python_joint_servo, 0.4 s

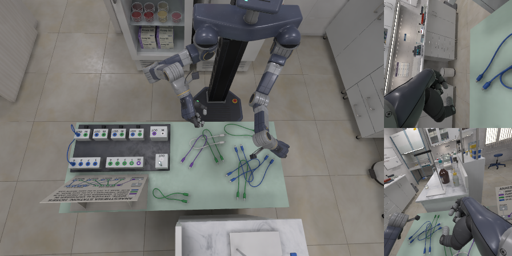R joints 66 80 -43 102 88 -79 63, 505 -235 1161, 20 74 -65, 97 -26 0, 17, tips 17 25 107, 17 69 108, 6 44 74, -10 40 66, -22 39 60. L joints -23 61 9 50 -61 -110 32, 580 187 909, -41 38 -83, -68 -73 0, 11, tips 17 -28 106, 18 -65 108, 6 -43 74, -10 -40 66, -21 -39 60. Torso joints 507. Base. Camera 852 -338 1963, -36 5 -93, 3 100 4
right.servo_j([1.156, 1.397, -0.748, 1.774, 1.537, -1.377, 1.095])
right.gripper.move(0.017)
right.move_thumb(0.017, 0.025, 0.107)
right.move_index(0.017, 0.069, 0.108)
right.move_middle(0.006, 0.044, 0.074)
right.move_ring(-0.010, 0.040, 0.066)
right.move_little(-0.022, 0.039, 0.060)
left.servo_j([-0.410, 1.064, 0.163, 0.881, -1.061, -1.923, 0.551])
left.gripper.move(0.011)
left.move_thumb(0.017, -0.028, 0.106)
left.move_index(0.018, -0.065, 0.108)
left.move_middle(0.006, -0.043, 0.074)
left.move_ring(-0.010, -0.040, 0.066)
left.move_little(-0.021, -0.039, 0.060)
torso.move(0.507)
base.move(0.000, 0.000, 0.000)

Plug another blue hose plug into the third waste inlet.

right.gripper.move(0.016)
right.move_thumb(0.016, 0.025, 0.107)
left.servo_j([-0.412, 0.959, 0.184, 0.744, -1.008, -1.771, 0.745])
left.move_thumb(0.017, -0.028, 0.107)
left.move_middle(0.006, -0.043, 0.075)
